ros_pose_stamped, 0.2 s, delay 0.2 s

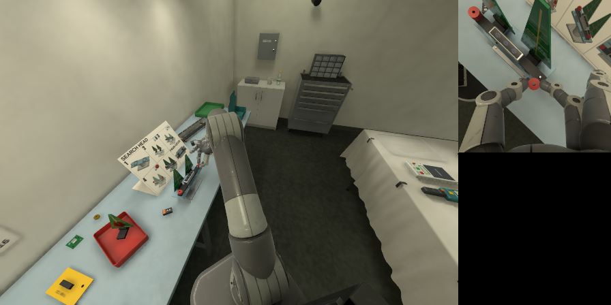R 699 -67 127, 4 42 -91, 100 -9 0, 21, tips 0 -24 176, 30 111 168, 0 20 177, -30 110 168. Camera 14 115 794, 66 -38 -65, -49 -87 0
pose: {position: {x: 0.6990, y: -0.0670, z: 0.1272}, orientation: {x: -0.719, y: -0.660, z: -0.160, w: 0.147}}
gripper: {position: 0.0206}
thumb: {thumb_x: 0.0000, thumb_y: -0.0242, thumb_z: 0.1759}
index: {index_x: 0.0303, index_y: 0.1111, index_z: 0.1681}
middle: {middle_x: 0.0000, middle_y: 0.0196, middle_z: 0.1773}
ring: {ring_x: -0.0303, ring_y: 0.1102, ring_z: 0.1681}

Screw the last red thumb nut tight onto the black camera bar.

pose: {position: {x: 0.7129, y: -0.0545, z: 0.1216}, orientation: {x: -0.719, y: -0.660, z: -0.160, w: 0.147}}
gripper: {position: 0.0059}
thumb: {thumb_x: 0.0000, thumb_y: -0.0223, thumb_z: 0.1752}
index: {index_x: 0.0303, index_y: 0.1160, index_z: 0.1642}
middle: {middle_x: 0.0000, middle_y: 0.0169, middle_z: 0.1765}
ring: {ring_x: -0.0303, ring_y: 0.1103, ring_z: 0.1681}
